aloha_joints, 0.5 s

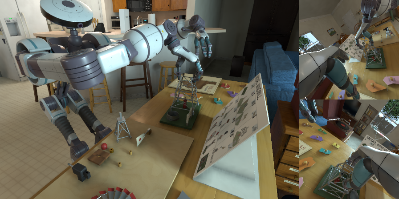R joints 132 5 -80 93 60 -89 73, 730 262 194, 0 2 -100, 98 21 0, 58, tips 21 18 153, 34 96 155, 9 96 154. L joints 119 87 -63 95 123 -65 -38, 685 528 256, 20 -21 -96, -68 67 -29, 119, tips 21 14 152, 30 -130 154, 6 -130 154. Torso joints 274. Camera 1108 -537 491, -56 71 -44, 79 61 -2
[2.077, 1.519, -1.106, 1.654, 2.155, -1.142, -0.668, 1.00, 0.021, 0.014, 0.152, 0.030, -0.130, 0.154, 0.006, -0.130, 0.154, 2.297, 0.093, -1.388, 1.624, 1.052, -1.562, 1.282, 0.48, 0.021, 0.018, 0.153, 0.034, 0.096, 0.155, 0.009, 0.096, 0.154, 0.274]

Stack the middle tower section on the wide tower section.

[2.077, 1.519, -1.106, 1.654, 2.154, -1.142, -0.668, 1.00, 0.021, 0.014, 0.152, 0.030, -0.130, 0.154, 0.006, -0.130, 0.154, 2.286, 0.095, -1.394, 1.629, 1.041, -1.558, 1.287, 0.36, 0.022, 0.030, 0.152, 0.033, 0.091, 0.154, 0.009, 0.089, 0.153, 0.274]
